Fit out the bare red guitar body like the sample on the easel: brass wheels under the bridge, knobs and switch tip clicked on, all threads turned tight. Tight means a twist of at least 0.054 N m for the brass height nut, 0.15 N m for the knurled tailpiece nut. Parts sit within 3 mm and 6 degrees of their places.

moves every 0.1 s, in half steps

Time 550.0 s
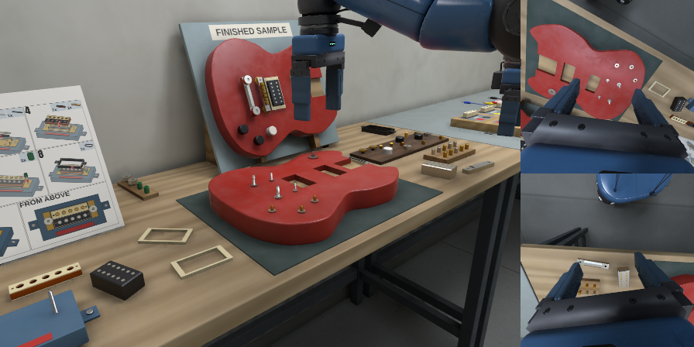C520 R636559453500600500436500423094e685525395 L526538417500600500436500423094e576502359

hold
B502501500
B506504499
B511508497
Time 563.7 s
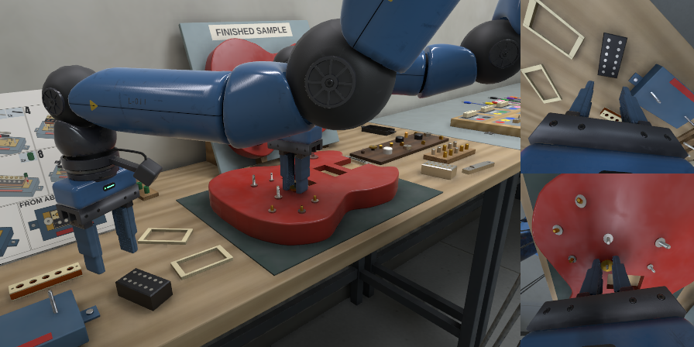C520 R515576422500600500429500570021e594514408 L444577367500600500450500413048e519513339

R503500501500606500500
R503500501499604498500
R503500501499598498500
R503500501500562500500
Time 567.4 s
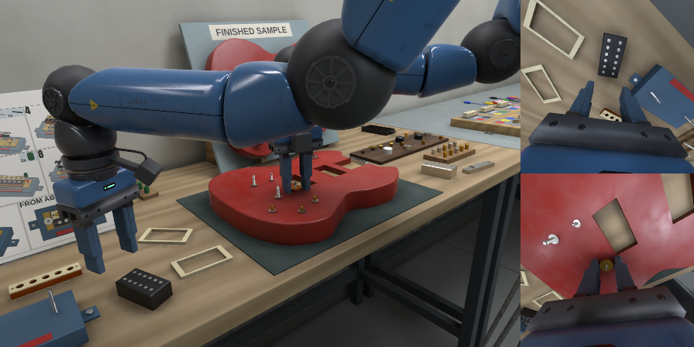C520 R515576422500600499594500535028e594514409 L444577367500600500450500413048e519513339

R500498500500390500500
R500498500501390502500
R502500499500414500486
R503500501500460500500
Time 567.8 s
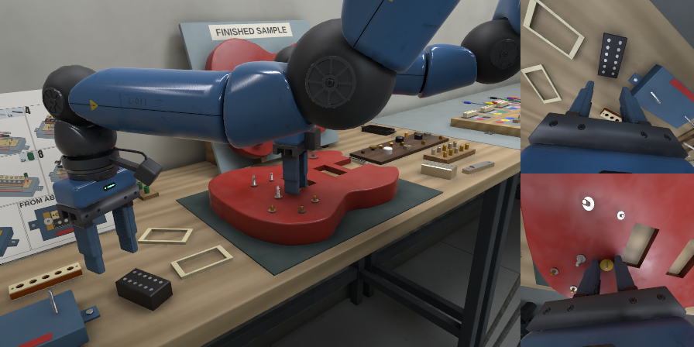C520 R515576422500600500543500590028e594514408 L444577367500600500450500413048e519513339

hold
R501500502500500500500
hold
L501498502
R501500502500526500500
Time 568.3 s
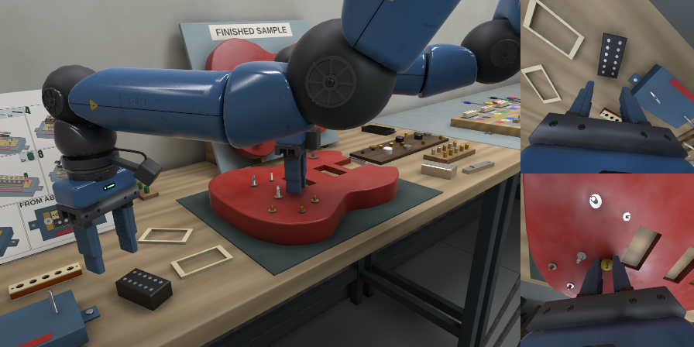C520 R515576422500600500539500592021e594514408 L444577367500600500450500413048e519513339

R501500502500570500500
R501500502500600500500
R501500502500610500500
R501500502500612500500
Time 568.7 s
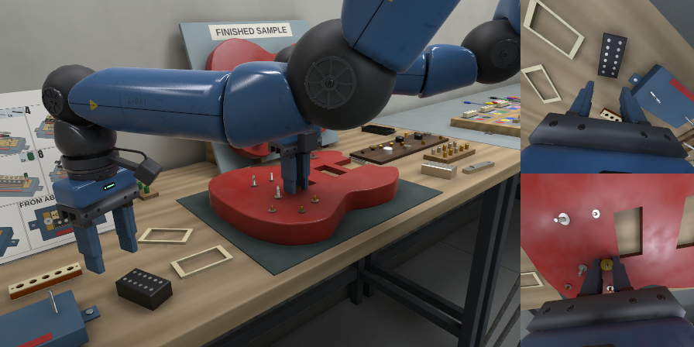C520 R515576422500600499587500550021e594514408 L444577367500600500450500413048e519513339

R502500503502612499500
R502500503502612499500
R502500503502612499500
R504500502500612500500
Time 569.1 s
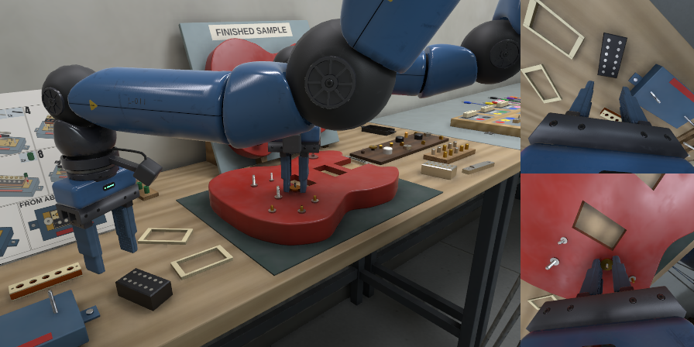C520 R515576422500600500595500469021e594514408 L444577367500600500450500413048e519513339

R505500504500612500500
R505500504501612497500
R506500501501612497504
R506500501502612499500
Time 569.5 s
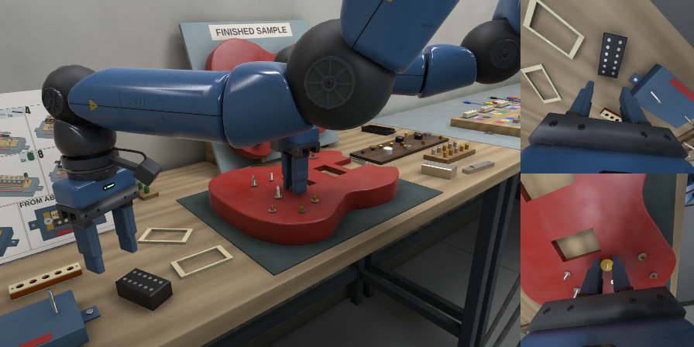C520 R515576422499600500541500409021e594514408 L444577367500600500450500413048e519513339

R506500501499612498500
R506500501499612498500
R506500501502612499500
R506500501502612499500
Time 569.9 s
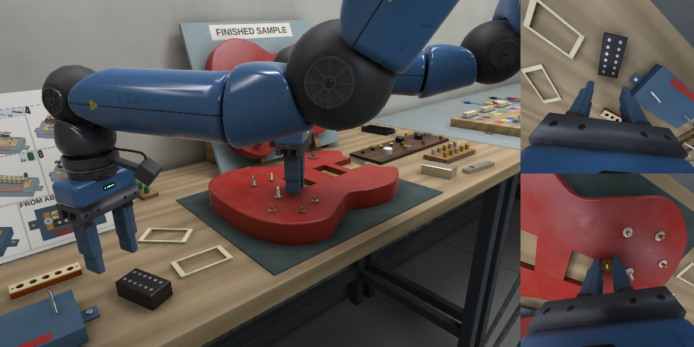C520 R515576423499600500459500409021e594514408 L444577367500600500450500413048e519513339

R504500499499612498500
R504500499499612498500
R504500499500612500500
R504500499500612500500
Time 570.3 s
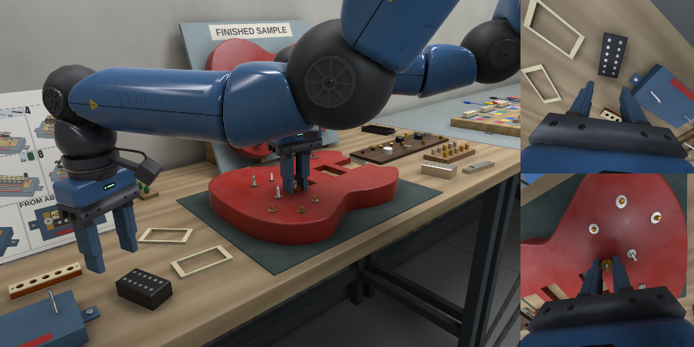C520 R515576423500600500405500469021e594514408 L444577367500600500450500413048e519513339

R504500499499612498500
R504500499499612498500
R504500499500612500500
R504500499502612499500
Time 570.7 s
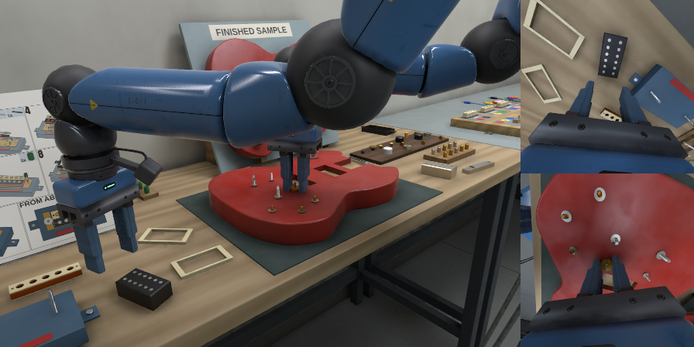C520 R515576423500600500413500550021e594514409 L444577367500600500450500413048e519513339

R503500498502612499500
R502500499500612500500
R502500499500612500500
R503500501500586500500
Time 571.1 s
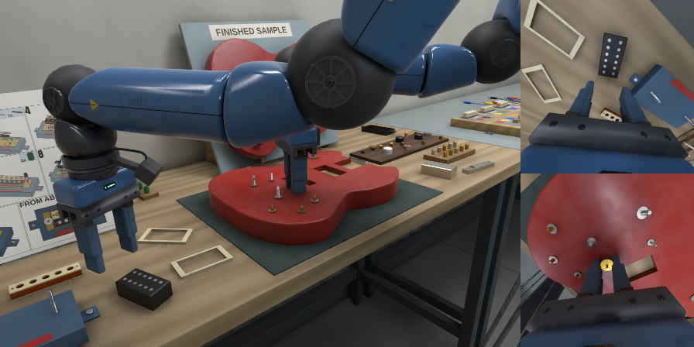C520 R515576423500600500481500598021e594514408 L445577367500600500450500413048e519513339

R503500501500540500500
hold
hold
R503500501500500500510
R503500501500500500508
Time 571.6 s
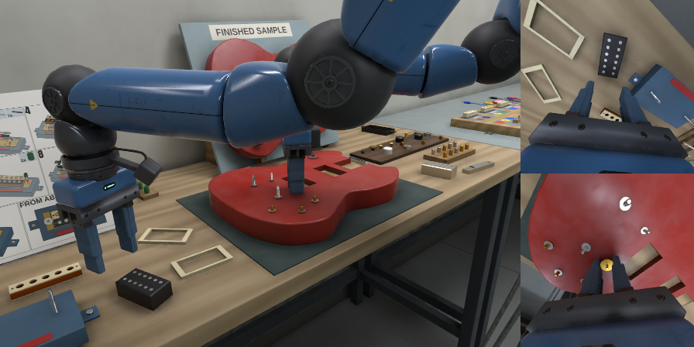C520 R515576422500600500498500600021e594514408 L444577367500600500450500413048e519513339

hold
hold
hold
hold
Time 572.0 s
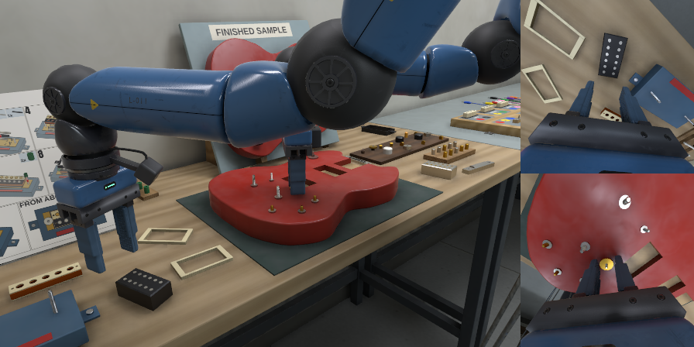C520 R516576423500600500498500600029e594514408 L445577367500600500450500413048e519513339

R499498498500492500500
R499498498500454500500
R500498500500412500500
R500500500500394500500
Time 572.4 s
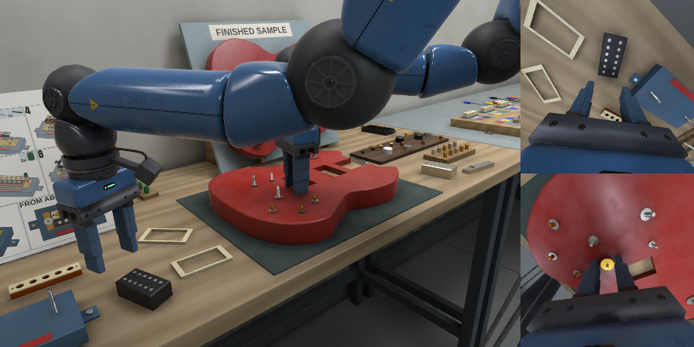C520 R515576423500600500455500589029e594514408 L444577367500600500450500413048e519513339

R500500500500390500500
R500500500500390500500
R500498500500390500500
R500498500500390500500
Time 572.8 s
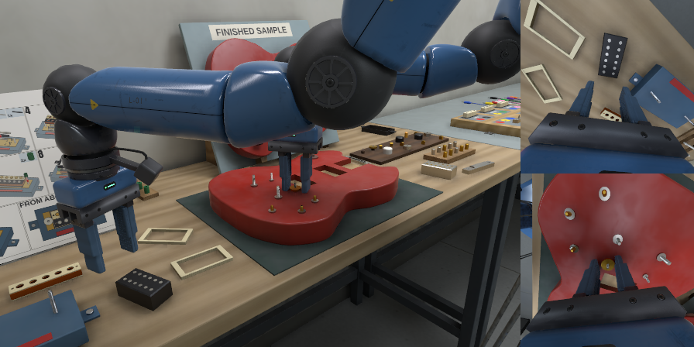C520 R515576423500600500404500527029e594514408 L445577367500600500450500413048e519513339

R500500500500390500500
R502500499500390500500
R502500499500390500500
R500500500500390500500
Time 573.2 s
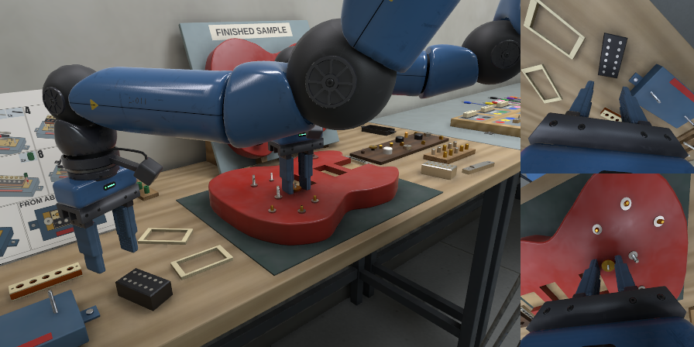C520 R515576422500600500416500446029e594514408 L444577367500600500450500413048e519513339

R500500500500390500500
R500498500500390500500
R500498500500390500500
R500500500500390500500
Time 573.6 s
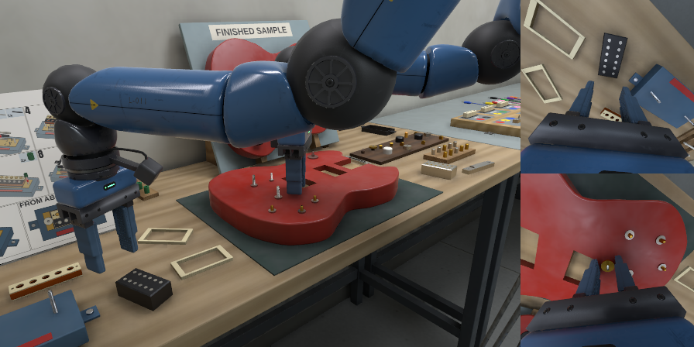C520 R515576422499600500473500404029e594514408 L444577367500600500450500413048e519513339

R500500500500390500500
R500500500500390500500
R500498500500390500500
R500498500500388500500
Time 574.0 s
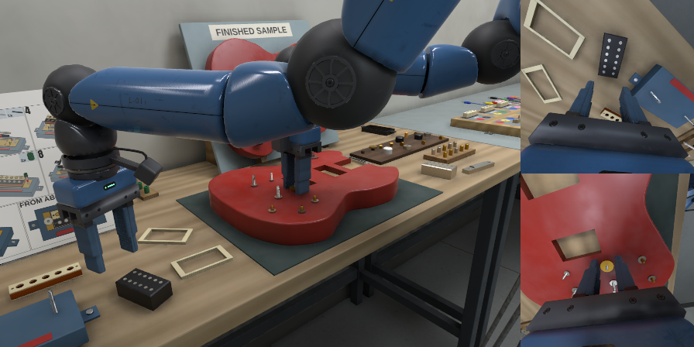C520 R515576422500600500554500416029e594514408 L445577367500600500450500413048e519513339

R500500500500390500500
R502500499500390500500
R502500499500390500500
R500500500500390500500
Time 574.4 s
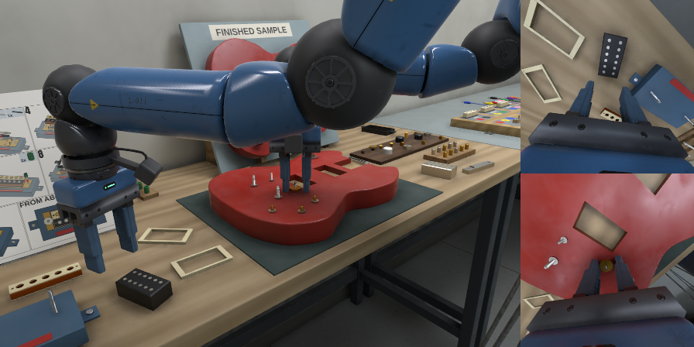C520 R515576422500600500600500494029e594514408 L445577367500600500450500413048e519513339

R500500500500390500500
R500498500500390500500
R502498499500390500500
R502500499500390500500
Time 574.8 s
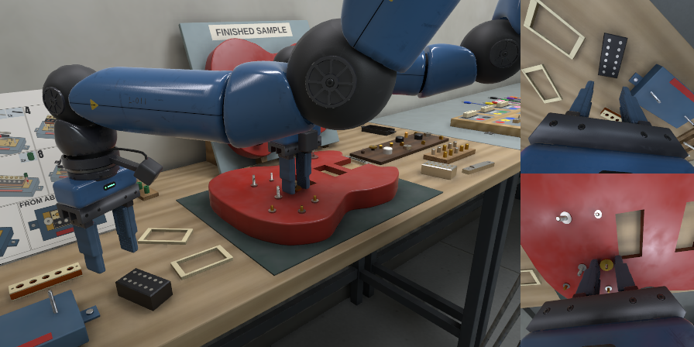C520 R515576422500600500571500570029e594514408 L444577367500600500450500413048e519513339

R503500501500398500500
R501500502500436500500
R500500500
R500500500498496501500
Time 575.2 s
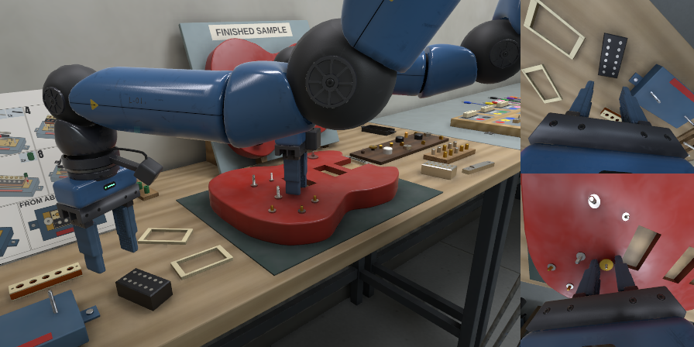C520 R515576422500600500539500592029e594514408 L445577367500600500450500413048e519513339

R500498500498500501485
hold
hold
hold
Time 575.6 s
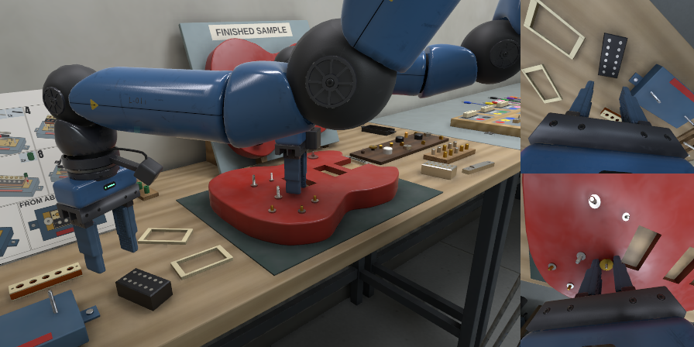C520 R515576422500600499539501592022e594514409 L444577367500600500450500413048e519513339

R500500500
hold
R501500502502508499500
R501500502502546499500
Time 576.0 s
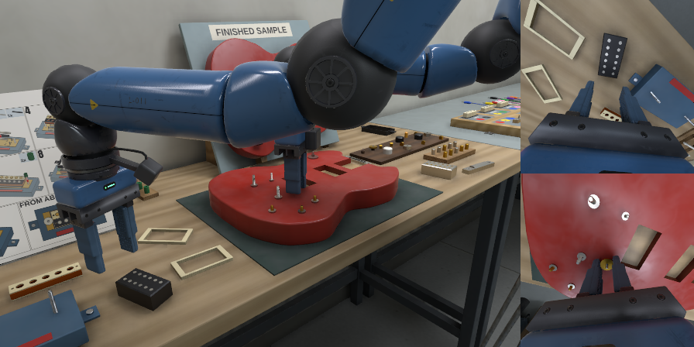C520 R515576422500600499546500589022e594514409 L445577367500600500450500413048e519513339

R501500502502588499500
R501500502502608499500
R501500502502610499500
R502500503502610499500
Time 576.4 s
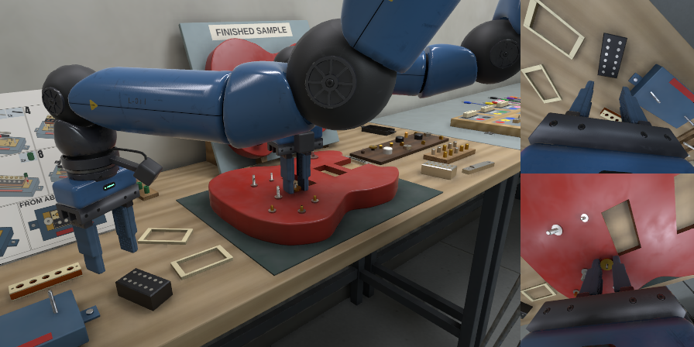C520 R515576422500600499595500530022e594514408 L444577367500600500450500413048e519513339

R502500503502612499500
R502500503502612499500
R504500502502612499500
R505500504502612499500
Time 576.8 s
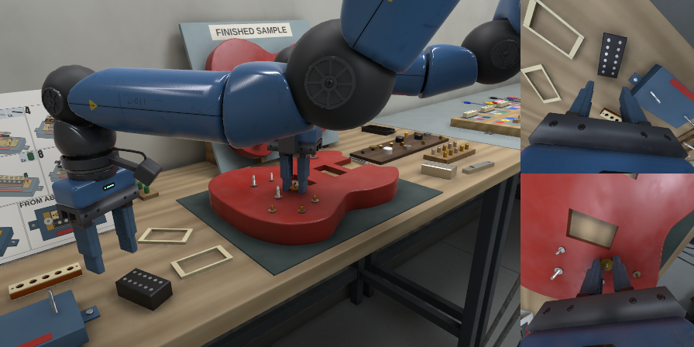C520 R515576422499600500586501449022e594514408 L444577367500600500450500413048e519513339

R505500504499612498500
R505500504499612498500
R507500503501610497500
R507500503501610497500
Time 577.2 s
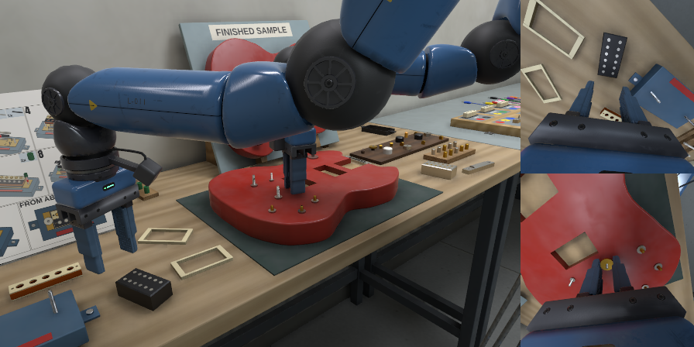C520 R514576422499600500520500402022e594514408 L444577367500600500450500413048e519513339

R506500501501612497500
R507500500501612497500
R507500500499612498500
R507500500499612498500
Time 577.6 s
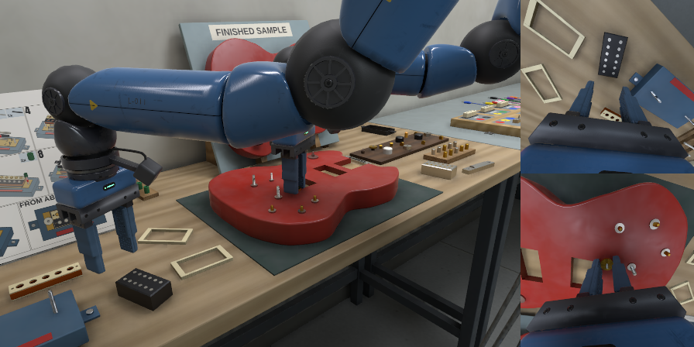C520 R514576423499600500449500414022e594514408 L444577367500600500450500413048e519513339

R507500500499612498500
R506500498499610498500
R506500498499610498500
R506500498500612500500
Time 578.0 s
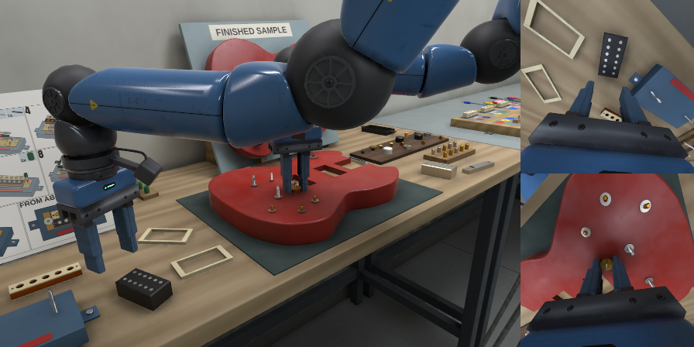C520 R515576423499600500400499490022e594514409 L444577367500600500450500413048e519513339

R505500497502612499500
R503500498499612498500
R503500498499610498500
R503500498500610500500
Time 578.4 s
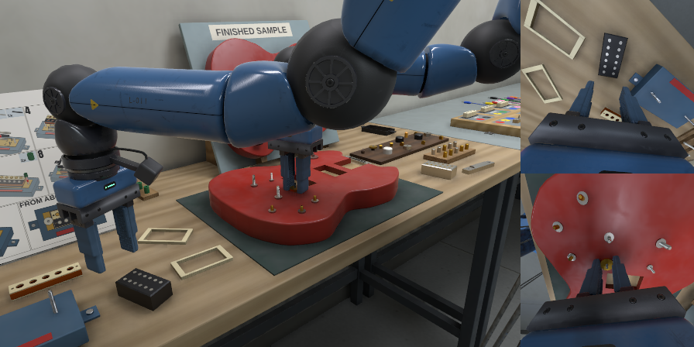C520 R515576423500600500427500568022e594514409 L445577367500600500450500413048e519513339

R503500498500610500500
R502500499499610498500
R502500499500604500500
R502500499500564500500
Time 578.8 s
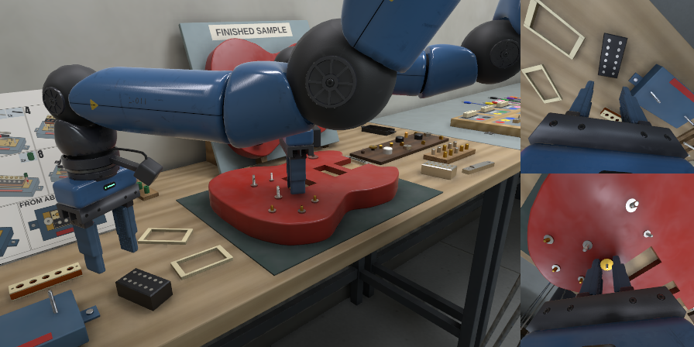C520 R515576423500600500489500599022e594514408 L445577367500600500450500413048e519513339

R500500500500522500500
hold
hold
R500500500500500500510
R500500500500500500507
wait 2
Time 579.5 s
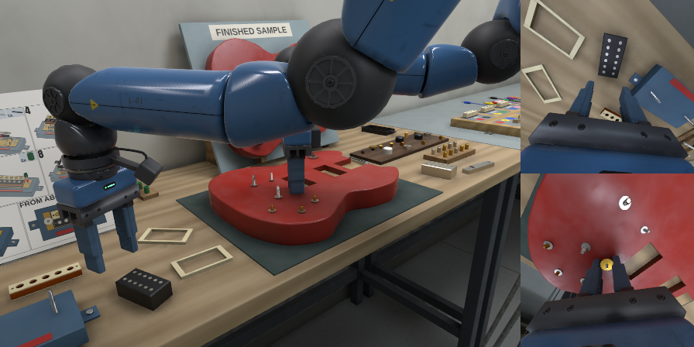C520 R515576422500600500499500600022e594514408 L445577367500600500450500413048e519513339

hold
hold
R500500500500492500500
R500498500500456500500
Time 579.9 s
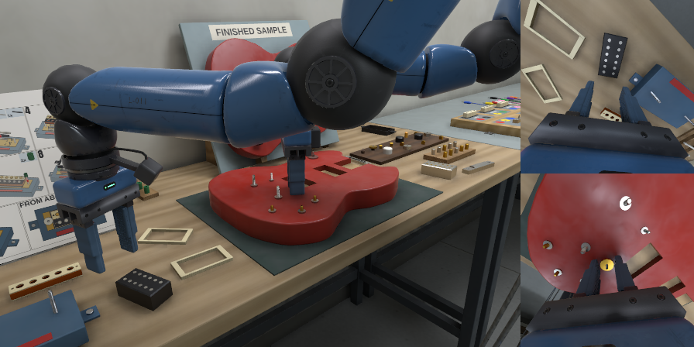C520 R515576423500600500498500600029e594514408 L444577367500600500450500413048e519513339

R502498499500418500500
R502500499500402500500
R500500500500398500500
R500500500500396500500
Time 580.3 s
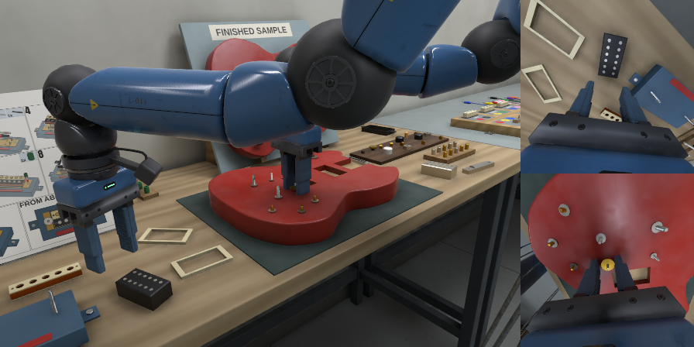C520 R515576422500600500434500575029e594514408 L445577367500600500450500413048e519513339

R500500500500396500500
R500500500500398500500
R500498500500398500500
R500498500500396500500
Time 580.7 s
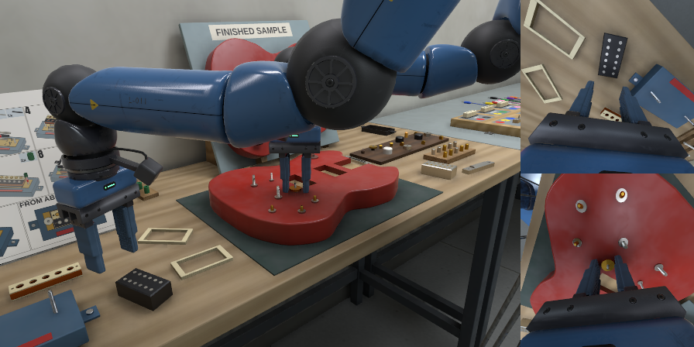C520 R515576423500600500400500506029e594514408 L444577367500600500450500413048e519513339

R502500499500396500500
R502500499500398500500
R500500500500398500500
R500498500499398498500
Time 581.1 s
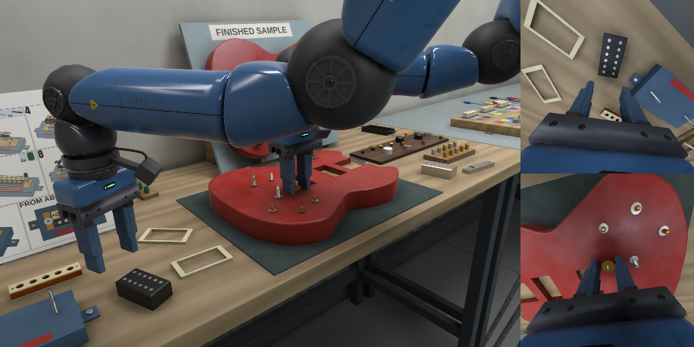C520 R515576422500600500425500434029e594514408 L445577367500600500450500413048e519513339

R500498500499396498500
R500500500500396500500
R501500502500398500500
R500500500500398500500
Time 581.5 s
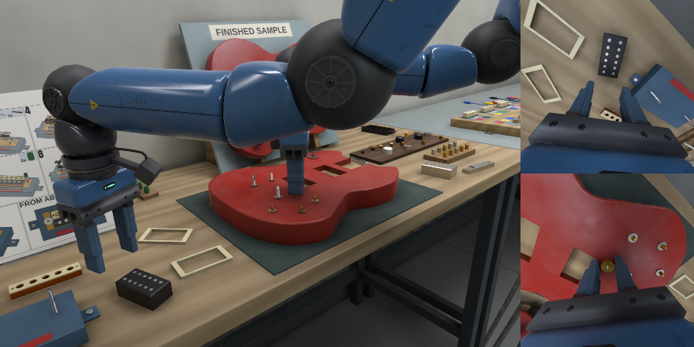C520 R515576423500600500493500400029e594514408 L444577367500600500450500413048e519513339

R500498500500398500500
R502500499500398500500
R502500499500396500500
R500500500500396500500
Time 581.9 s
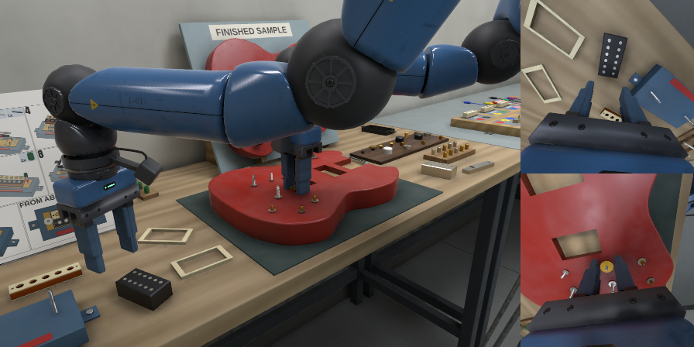C520 R515576422500600500565500424029e594514408 L445577367500600500450500413048e519513339

R500498500498398501500
R500498500498398501500
R500500500500396500500
R500500500500398500500
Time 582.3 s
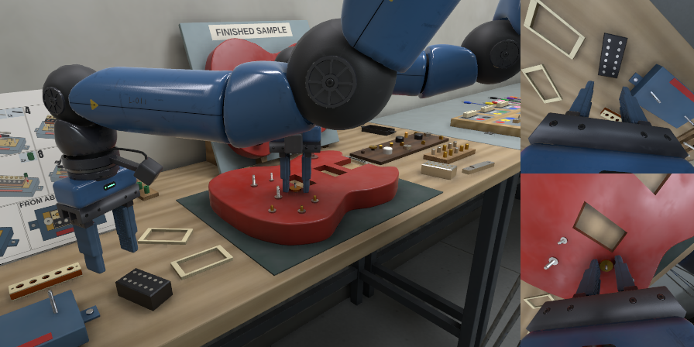C520 R515576423500600500600500493029e594514409 L445577367500600500450500413048e519513339

R500500500500398500500
R500500500500398500500
R502498499500396500500
R502498499500396500500
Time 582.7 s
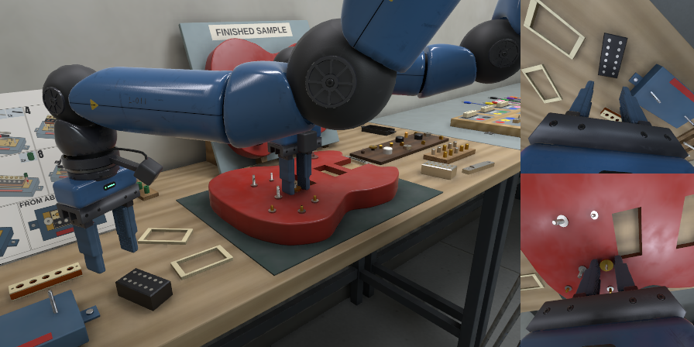C520 R515576423500600500582500557029e594514409 L444577367500600500450500413048e519513339

R500500500500404500500
R500500500500442500500
R500500500500480500500
hold
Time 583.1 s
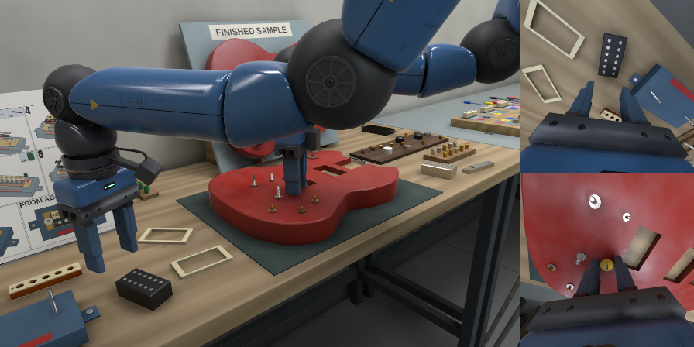C520 R515576422501600500539500592029e594514408 L445577367500600500450500413048e519513339

R500498500498500501486
hold
R503500501
hold
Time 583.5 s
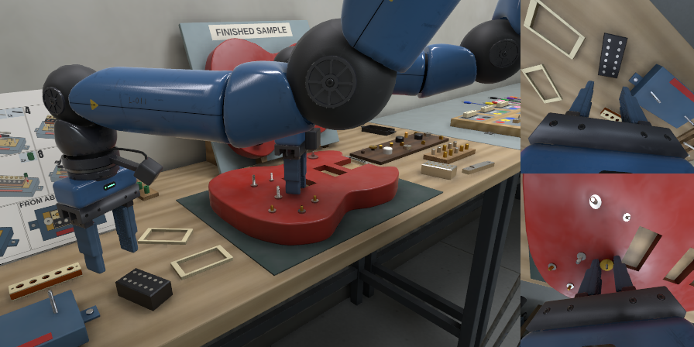C520 R515576422500600499539501592025e594514409 L444577367500600500450500413048e519513339

hold
hold
R501500502502508499492
R501500502502546499500
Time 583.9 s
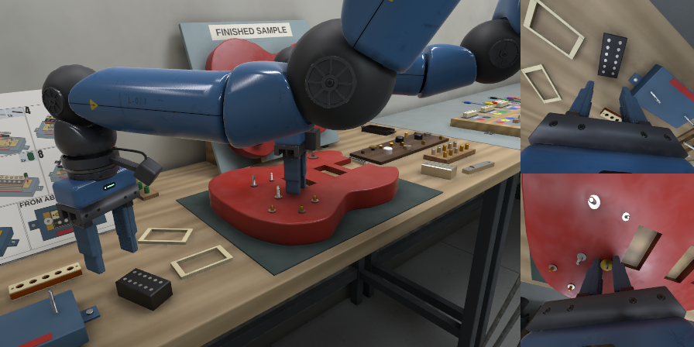C520 R515576422500600499545500589022e594514409 L444577367500600500450500413048e519513339

R501500502502588499500
R501500502502608499500
R501500502502612499500
R503500501502610499500
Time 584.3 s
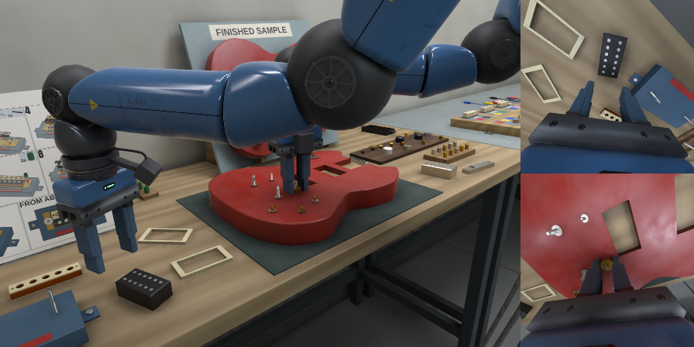C520 R515576422500600499595501530022e594514409 L444577367500600500450500413048e519513339

R504500502502610499500
R504500502502612499500
R504500502501612497500
R504500502499612498500
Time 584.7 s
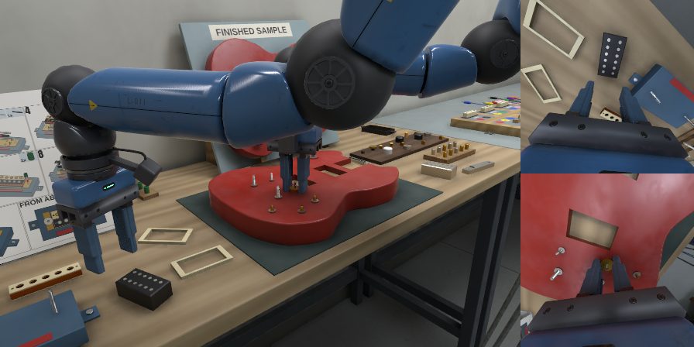C520 R515576422499600500586500449022e594514408 L444577367500600500450500413048e519513339

R504500502500612500500
R504500502501610497500
R506500501501610497500
R506500501502612499500
